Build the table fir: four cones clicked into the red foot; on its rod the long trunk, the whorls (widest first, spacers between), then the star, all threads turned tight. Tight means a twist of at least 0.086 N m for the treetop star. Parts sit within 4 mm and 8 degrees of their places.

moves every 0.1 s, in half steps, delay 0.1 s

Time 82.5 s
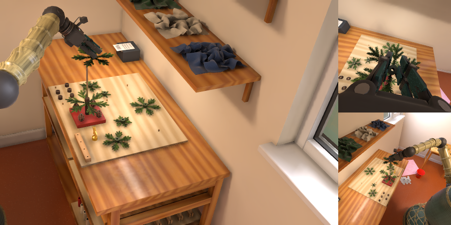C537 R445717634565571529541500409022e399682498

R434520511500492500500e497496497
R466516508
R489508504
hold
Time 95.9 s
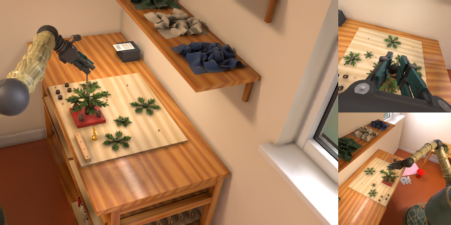C537 R441742636566570525536500407021e406692502

R500594500e522540509
R497590500e522540509
R497578500e519536509
R497558500e513528509
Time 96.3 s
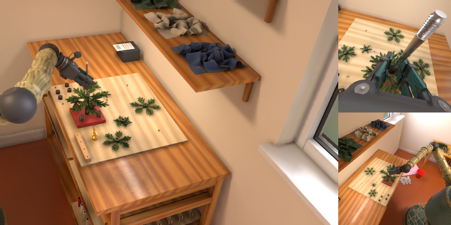C537 R441762636566571525536500407021e411700503

R497532500e507516504
hold
hold
R500500500499500502515
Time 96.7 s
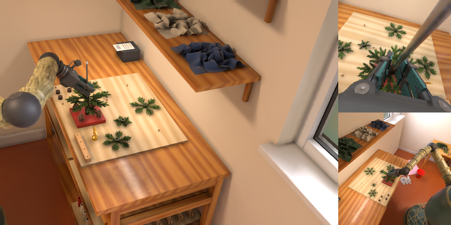C537 R441770636566570526536500407021e413704504

hold
R499498502500500500500
hold
hold
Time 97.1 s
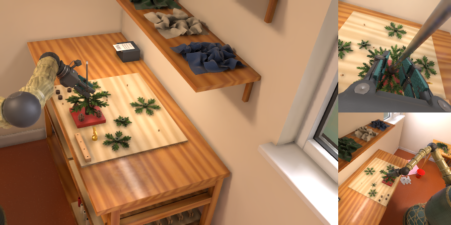C537 R441770636566571525536500407036e413704504

R500500500
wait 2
R475474492500500500503
R453450480e482468478
R447442467500496500500e478470459
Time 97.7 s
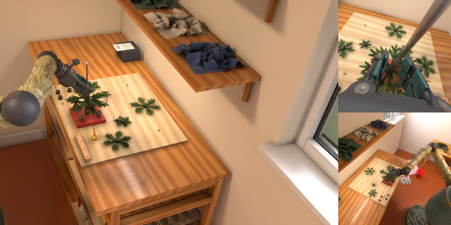C537 R438767635566571526536500407039e412702504

R459458456500492500500e478482443
R489482443500486500500e479504418
R521508436499480502500e484530406
R562520456499480502500e494544425
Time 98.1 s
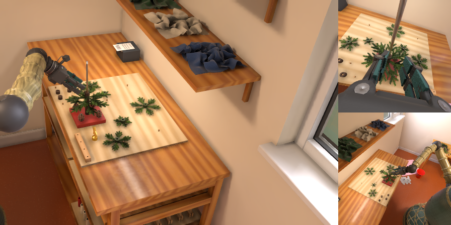C537 R432760624564570531543500410039e407699491

R596524488499482502500e506544460
R612526521499484502500e517540499
R614524539500488500500e524534527
R611526552501488498500e530534548
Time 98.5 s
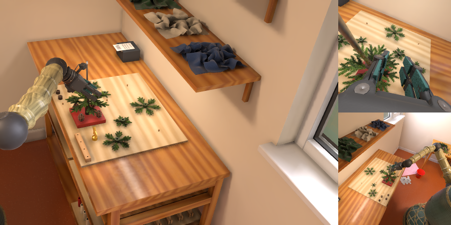C537 R453765624558572538555500416039e408708482

R606532561501488498500e532536557
R598538570501488498500e534540567
R593544576501486498500e533542574
R590548579501484498500e532546582
